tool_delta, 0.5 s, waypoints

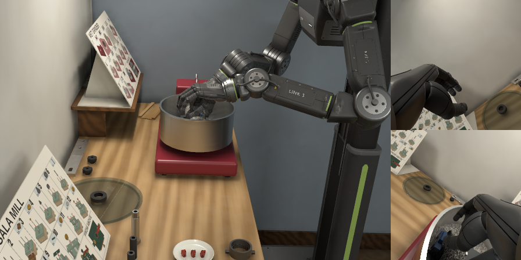R 42 583 1458, -13 97 -20, -98 -15 -9, 20, tips 12 17 104, 13 62 105, 5 36 62, -9 34 55, -18 33 49. L 0 492 1241, -57 82 -2, 82 57 3, 22, tips 12 -22 104, 18 -57 106, 3 -57 106, -11 -58 102, -23 -59 92. Base. Camera 795, 2 40 91, 100 -5 0

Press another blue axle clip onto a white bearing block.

R509506458463498493501t500500500i500500500m500500500r500500501l500500501 Li500500500m500500500l499500500 B500500500
